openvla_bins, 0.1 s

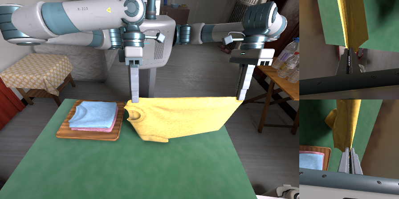R -50 -3 465, -1 94 34, 10 34 -94, 4. L 336 -12 504, -1 94 34, -10 -33 94, 4. Camera 1372, 5 -72 -69

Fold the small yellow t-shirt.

129 139 127 127 128 128 3 128 139 127 127 129 127 0
